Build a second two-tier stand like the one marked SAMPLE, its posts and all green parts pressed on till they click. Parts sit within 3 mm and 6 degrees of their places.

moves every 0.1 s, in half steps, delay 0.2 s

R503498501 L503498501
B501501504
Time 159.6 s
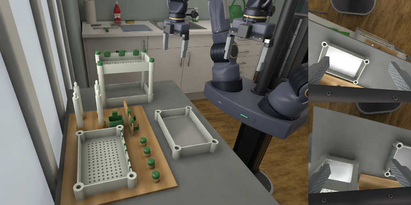C531 R525569468500600500557500418110e572498529 L574556406500600500557500418110e653496404

B503505516
L502500499 B506510532
B509514545
B511517556
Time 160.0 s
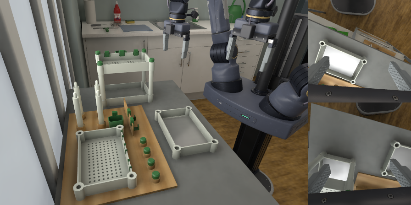C531 R526569460500600500561500421110e570498523 L578556401500600500561500421110e656496403

B513519565
B513521570
B513521569
B513520566
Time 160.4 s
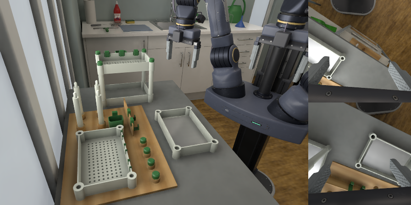C531 R532569429500600500575500434110e563498500 L594556381500600500575500434110e671496398

B512519561
B509515548
B507511536
B504506522
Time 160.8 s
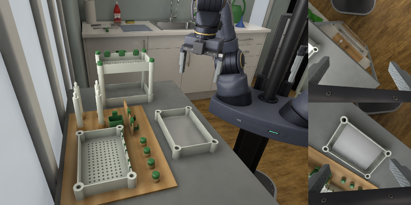C531 R543569402500600500586500449110e561498477 L613556365500600500586500449110e686496396

hold
hold
R499500503
hold
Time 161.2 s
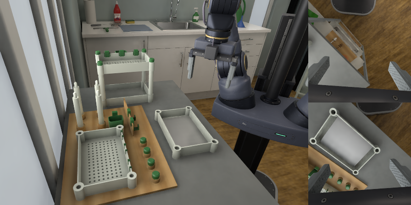C531 R546569397500600500588500452110e561498473 L618556363500600500588500452110e689496396

hold
hold
hold
R473500505499510503460
R442502505497520504460
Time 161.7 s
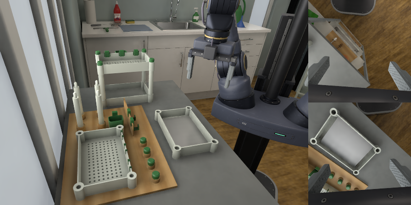C531 R546569397500600500588500452110e561498473 L617556363500600500588500452110e688496396

R416504508496526505460
R402504510497532506500
R396504511497534506500
R393504511497534506460
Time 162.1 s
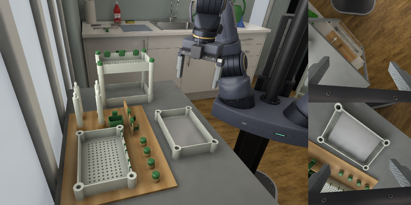C531 R532570398497600498579501439106e559499471 L617556363500600500588500452110e688496396

R393504511496534509461
R396506511496534509500
R393504511495536507500
R397504511497534506500
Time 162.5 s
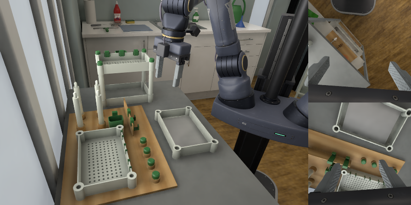C531 R508571400492600497560502420063e554501465 L617556363500600500588500452110e689496396

R395504510497534508500
R395504510496534509500
R396504511495534507500
R394504512495536507500
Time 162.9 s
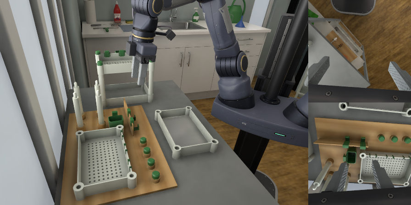C531 R484572401487599497537503407045e546506457 L617556363500600500588500452110e689496396

R396506511497534508500
R402510510497532508500
R437526505497520506500
R472540503497510504500
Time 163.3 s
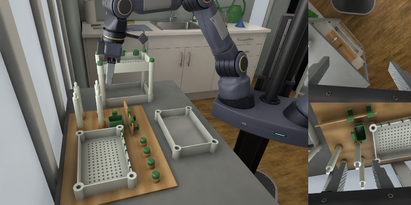C531 R461574404481598499512501401045e535515448 L617556363500600500588500452110e689496396

R495526503
R503506501
hold
hold
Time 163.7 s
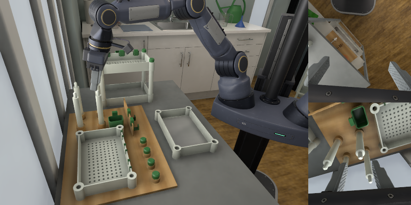C531 R454580404479598499504500400045e533518447 L617556363500600500588500452110e689496396

hold
hold
R503496501
R505494502
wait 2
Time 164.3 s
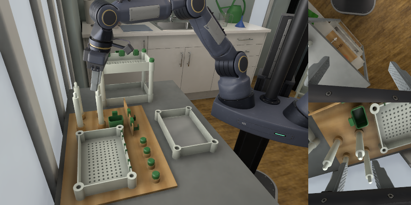C531 R454580404479598499504500400045e533518447 L617556363500600500588500452110e689496396

hold
R502520499
R501542497
R501558497
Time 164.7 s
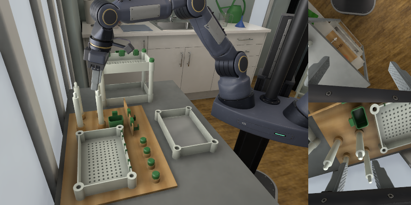C531 R455580404479598499504500400045e533518447 L617556363500600500588500452110e689496396

R502562499
R503562501
R503556501
R503542501
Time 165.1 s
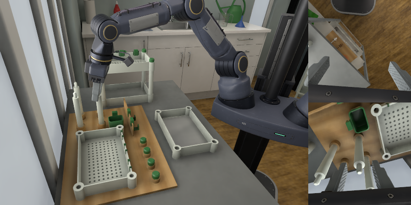C531 R454593404479598499504500400045e531520446 L617556363500600500588500452110e689496396

R503526501
R503512501
hold
hold
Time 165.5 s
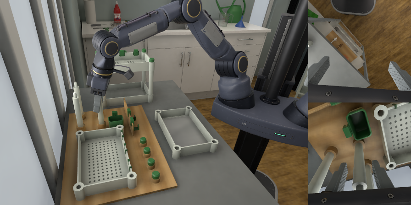C531 R454602404479598499504500400045e530522445 L617556363500600500588500452110e689496396

hold
R503496501500500500460
R503496501500500500460
R503498501500500500460
R503498501500500500460
R503498501500500500473
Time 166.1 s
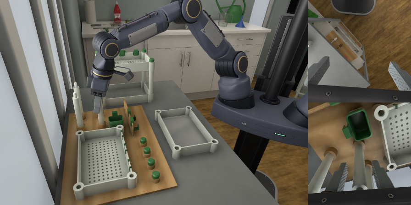C531 R454602404479598499504500400034e530522445 L617556363500600500588500452110e689496396

hold
R503486501
R503466501
R503444501
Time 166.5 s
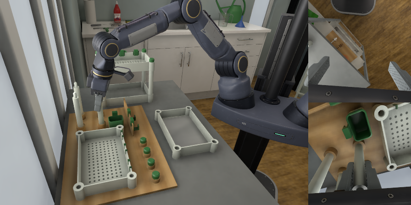C531 R455601404480598499504500400019e530522445 L617556363500600500588500452110e689496396

R506428499
R515418490
R530416475
R551436460e523480497
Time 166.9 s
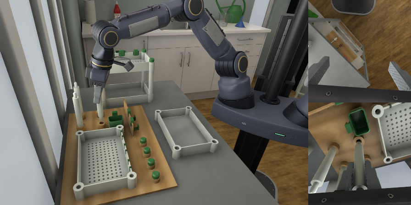C531 R455589403479598499504500400019e533518446 L617556363500600500588500452110e689496396

R571468445
R582498441
R589506440
R590508447
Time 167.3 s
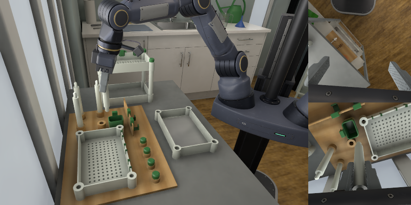C531 R467579393479598499504500400019e539513445 L617556363500600500588500452110e689496396

R596510450
R599510456
R599508460
R600508466
